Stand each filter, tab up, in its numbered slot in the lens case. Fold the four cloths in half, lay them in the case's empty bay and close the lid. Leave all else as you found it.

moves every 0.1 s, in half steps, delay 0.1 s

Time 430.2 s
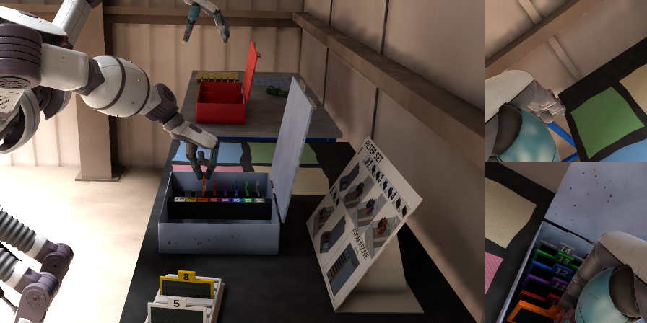C520 R479643622506600503599494486000t521547653i525567655m509556579e383548538 L470562762501600500400501496119t521513652i530370654m506370654e346527821

hold
hold
R500502500
R500504498500498500500
R500508498
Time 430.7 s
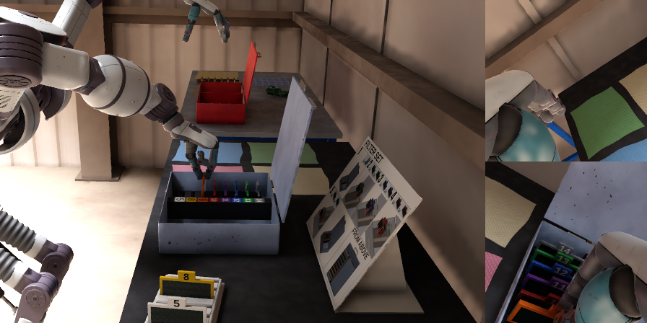C520 R479643622506600502599494486000t522547653i525567655m509556579e383548539 L470561762501600500400501496119t521513652i530370654m506370654e346527821

R500510498
R500512500
R500512500
R500512500
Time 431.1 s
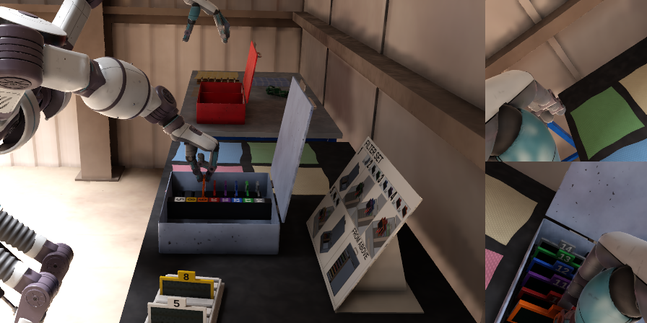C520 R479645622506600502599494487000t522547653i525567655m509556579e384549538 L470561762501600500400501496119t521513652i530370654m506370654e346527821

R500510500
R498510500
R498512500
R500512500
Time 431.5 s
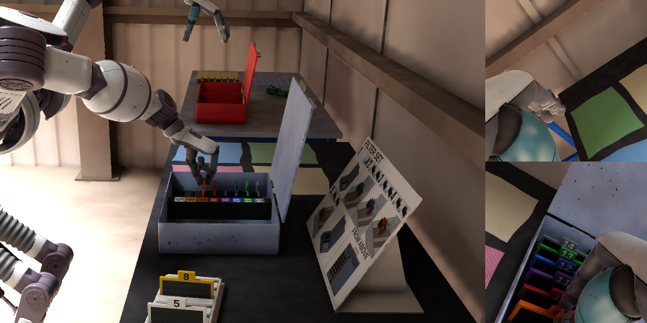C520 R479648622506600502599494487000t522547653i525567655m509556579e385550538 L470561762501600500400501496119t521513652i530370654m506370654e346527821

R500510500
R500510500502500500500
R500512500
R500500500500500500500
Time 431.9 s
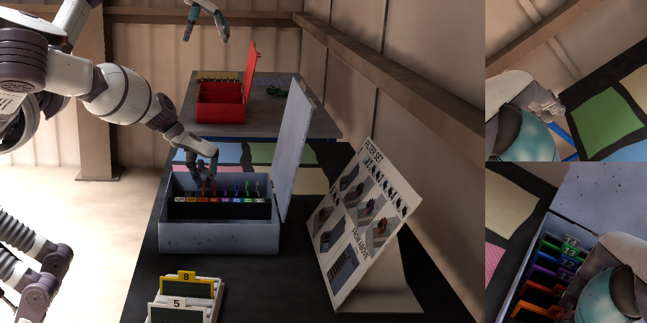C520 R479650622506600503599494487000t522547653i525567655m509556579e385551538 L470561762501600500400501496119t521513652i530370654m506370654e346527821

hold
hold
hold
hold
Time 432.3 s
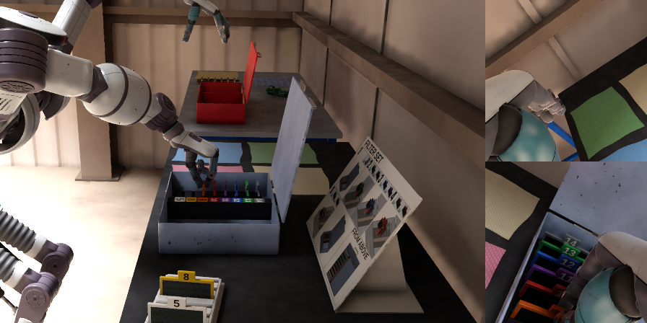C520 R479650622506600503599494487000t522547653i525567655m509556579e385550538 L470561762501600500400501496119t521513652i530370654m506370654e346527821

hold
Rt503515495i502486495
Rt501506498i501495498
Rt500499500i500501500
hold
Rt500499500
Ri500501500
Rt501498500i500502500
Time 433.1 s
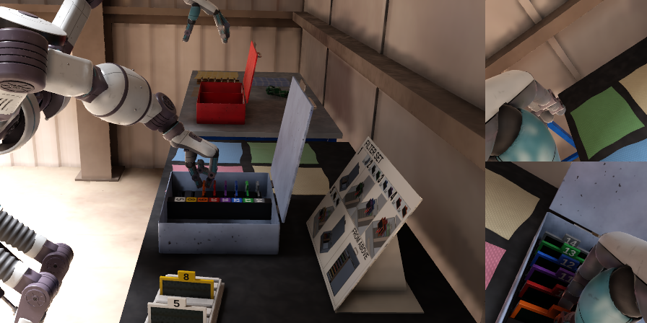C520 R479650622506600503599494487000t521545653i524569655m509556579e385550538 L470561762501600500400501496119t521513652i530370654m506370654e346527821

Rt501496500i499505500
hold
Rt500498500m500498504
Rm500499504
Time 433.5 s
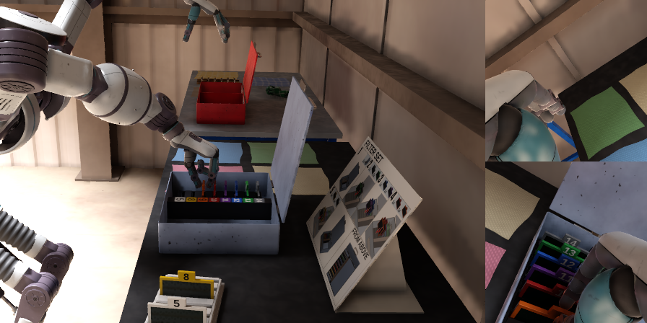C520 R479650622506600503599494487003t522542653i524574655m509556580e385550538 L470561762501600500400501496119t521513652i530370654m506370654e346527821

Rm500499509
Rm500500505
hold
Rm500500503
